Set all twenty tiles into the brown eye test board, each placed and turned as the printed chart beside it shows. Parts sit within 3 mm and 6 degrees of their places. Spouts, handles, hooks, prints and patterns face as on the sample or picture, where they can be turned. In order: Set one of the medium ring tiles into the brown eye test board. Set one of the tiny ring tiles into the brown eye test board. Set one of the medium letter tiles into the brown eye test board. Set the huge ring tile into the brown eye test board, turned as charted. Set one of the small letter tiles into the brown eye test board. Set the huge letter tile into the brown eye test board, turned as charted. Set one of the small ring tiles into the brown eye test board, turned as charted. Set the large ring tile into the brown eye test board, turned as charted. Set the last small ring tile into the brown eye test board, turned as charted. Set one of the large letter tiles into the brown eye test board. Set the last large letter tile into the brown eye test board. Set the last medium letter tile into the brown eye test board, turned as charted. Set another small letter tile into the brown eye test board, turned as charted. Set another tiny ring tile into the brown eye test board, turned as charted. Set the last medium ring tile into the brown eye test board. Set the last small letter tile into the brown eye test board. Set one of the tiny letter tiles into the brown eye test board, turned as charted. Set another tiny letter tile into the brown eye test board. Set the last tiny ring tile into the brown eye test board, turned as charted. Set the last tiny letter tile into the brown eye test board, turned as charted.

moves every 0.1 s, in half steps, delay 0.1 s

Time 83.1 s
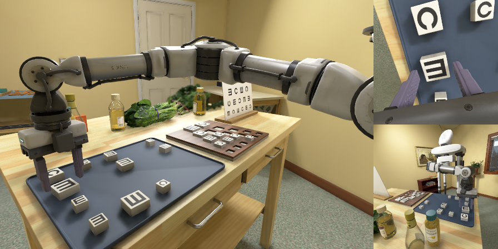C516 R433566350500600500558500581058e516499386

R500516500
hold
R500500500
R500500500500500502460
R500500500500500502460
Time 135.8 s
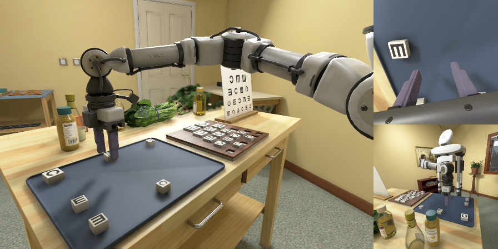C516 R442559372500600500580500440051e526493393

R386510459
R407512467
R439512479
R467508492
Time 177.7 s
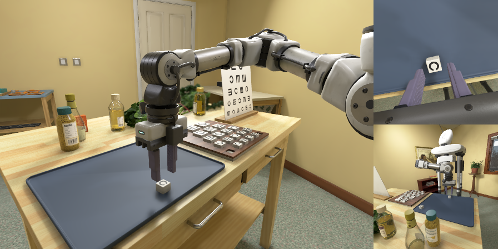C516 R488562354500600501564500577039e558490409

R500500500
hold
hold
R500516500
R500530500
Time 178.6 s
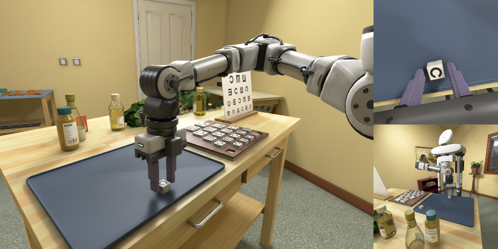C516 R488569354499600501564500577039e557493410

hold
R500500500500500500461
hold
hold
hold
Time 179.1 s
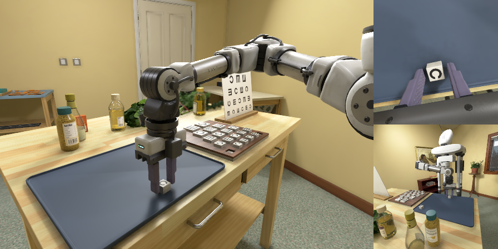C516 R488569354499600501563500578031e557493410

hold
hold
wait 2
R500490500
R502478502500502500500
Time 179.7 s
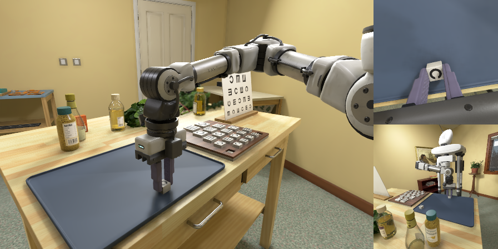C516 R488568354499600500563500578024e557493410

R509464509500506500500
R520458520500510500500
R537462542500520500500
R558470564500530500500
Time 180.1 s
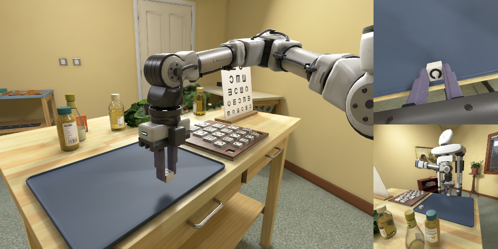C516 R492561358499600501569500573024e564489410

R576484582500540500500
R585494590500544500500e635500504
R590500596500546498500
R590500596500546498500
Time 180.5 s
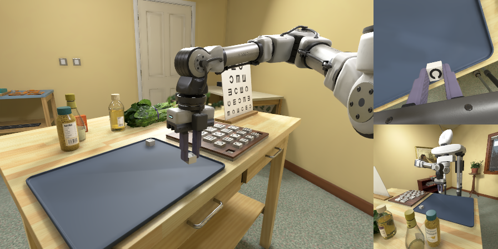C516 R508559375499600500587501550024e591488411

R590500596500546498500
R588500596500546500500
R588500596500548500500
R588500596500548500500
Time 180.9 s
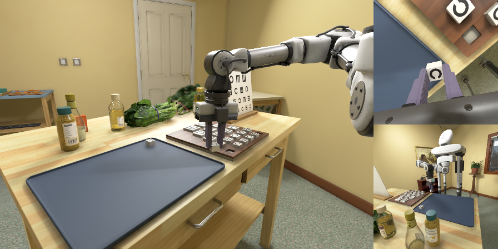C516 R524559393499600500597501524024e610488407

R590500596502548498500
R590500596502546498500e579504454
R588500596500546498500e569508457
R588502596500546500500e558510461
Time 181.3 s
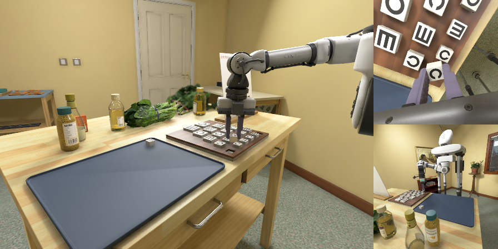C516 R545558414500600500599500487024e632489396

R588502598502546500500e546504464
R588500598502546500500e539504469
R588502596500546500500e527506477
R586506592500546498500e522510483
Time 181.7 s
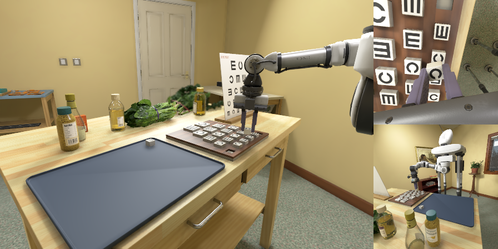C516 R563559434500600500590501456024e641490390

R576510582502540498500e513508490
R562510567502532498500
R539510544502520500500
R521508524500512500500
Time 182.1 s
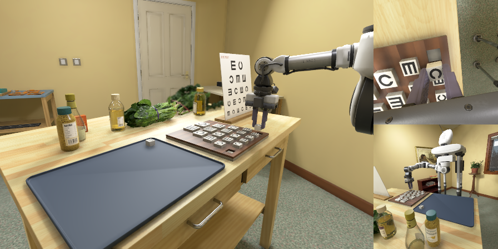C516 R576561447500600501577500436024e643492388

R507504509
hold
hold
hold
hold
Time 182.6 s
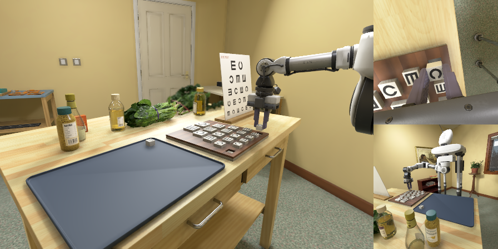C516 R577561449501600501576500435024e643492388

R500510498
R498520498
R498524500
R500522500
R502518500
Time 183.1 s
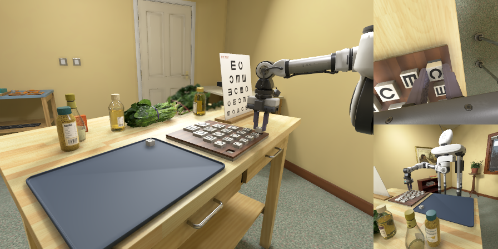C516 R576565449500600500576500435024e643494389

R500514500
R500508500
R500504500
hold
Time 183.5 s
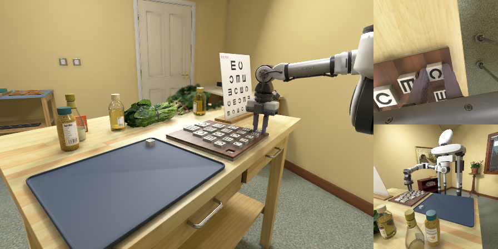C516 R576567448500600501576500435024e643495389

hold
R500500500500500500510
R500500500500500500508
hold
hold
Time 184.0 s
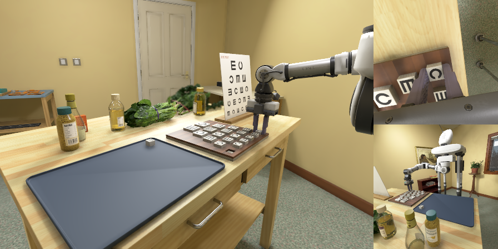C516 R576567448500600501576500435032e643495389

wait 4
R500490500
R498478500
R494464499500498500500
R485460496500492500526
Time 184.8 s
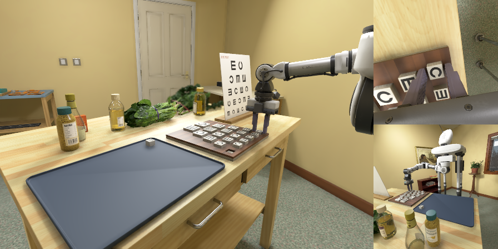C516 R576564448500600501576500435032e643493389

R461470491500482500500
R432484484500472500500
R405496477500460500500
R386498471500452500500
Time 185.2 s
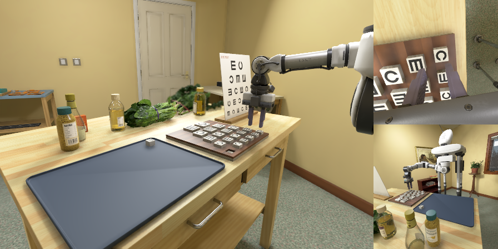C516 R567559446500600501584500446044e637491393

R377500468500448500500
R375500469500448500500
R376500471500448500500
R373500469500446502500
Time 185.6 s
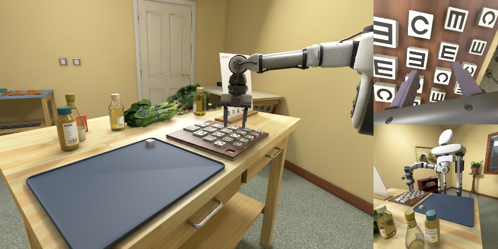C516 R542559440501600501598500479058e621492404

R373500469500446502500
R373500469500448502500
R374500471500448500500
R376500471500448500500e390518527
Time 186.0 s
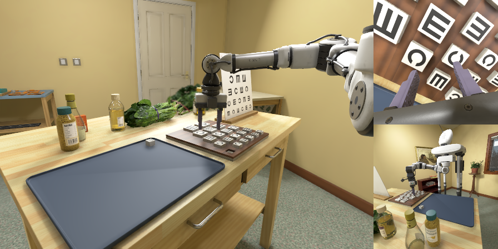C516 R517559434500600501599500516058e601494411

R376500471500446500500
R375500469500448502500
R375500469500448502500
R380502470500450502500
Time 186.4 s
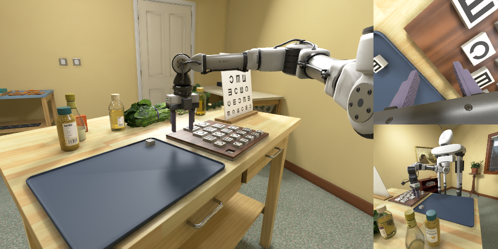C516 R492559428500600500586500551058e578497414

R392506475502454500500
R413506480502464500500
R444504487500476502500
R471502493500488502500
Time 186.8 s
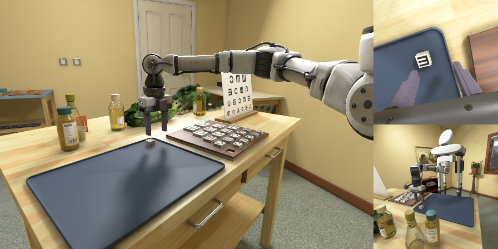C516 R471560423500600501568499573058e560499412

R490502499
hold
hold
R500500500
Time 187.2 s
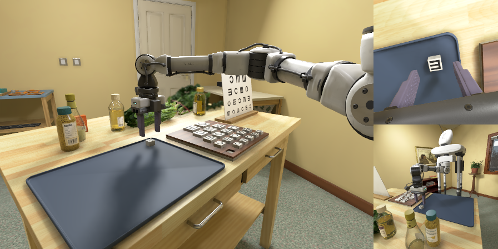C516 R469560422500600501566500576058e559500412

hold
R500502500500502500481
R500506500500506500500
R500514498500508500500
R500520498500508500500
R500526498
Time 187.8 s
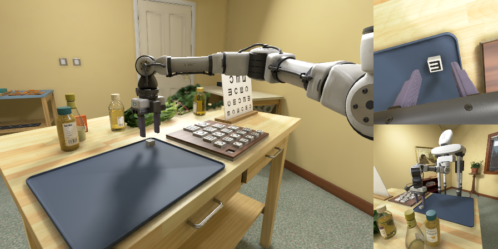C516 R469562422500600501568500573039e559500412

R500530500
R500528500
R500520500
R500512500
